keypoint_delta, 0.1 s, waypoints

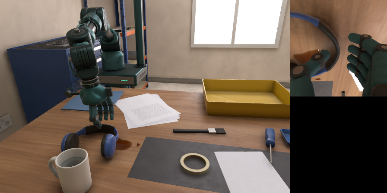R -183 384 713, 10 99 7, 13 -8 99, 33, tips 0 -27 144, 35 25 146, 12 25 146, -12 25 146, -35 25 146. Camera 436, -2 38 92, 100 4 0

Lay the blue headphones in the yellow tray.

R500524500501499511499501489t500507500i500494500m500494500r500494500l500494500
